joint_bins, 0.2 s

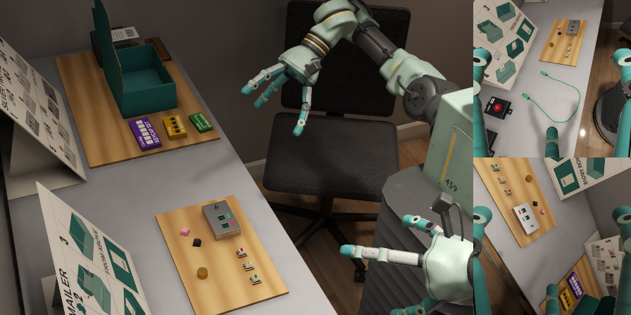R joints 27 94 12 142 -113 85 -96, 387 -331 279, 74 20 -64, 49 -81 32, 142, tips 0 -82 147, 71 41 147, -71 41 147. L joints 74 50 -19 115 -108 110 -108, 440 184 343, 33 -76 -56, -82 -53 23, 142, tips 0 82 147, 71 -41 147, -71 -41 147. Torso joints 255. Base. Camera 887 660 1040, -31 -71 -63, -92 39 0

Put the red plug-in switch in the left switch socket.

141 137 109 128 133 114 133 255 128 128 128 128 128 128 128 128 128 128 128 128 128 128 128 128 255 128 128 128 128 128 128 128 128 128 128 128 128 128
